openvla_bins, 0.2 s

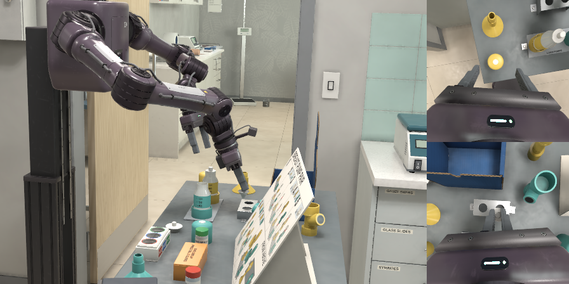R 92 130 1782, 39 90 20, -1 23 -97, 13. L -40 18 2050, 27 96 8, -40 19 -90, 82. Base. Camera 1471, 3 -98 -22

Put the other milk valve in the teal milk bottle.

100 105 130 128 128 128 22 128 128 128 128 128 128 190 128 128 128
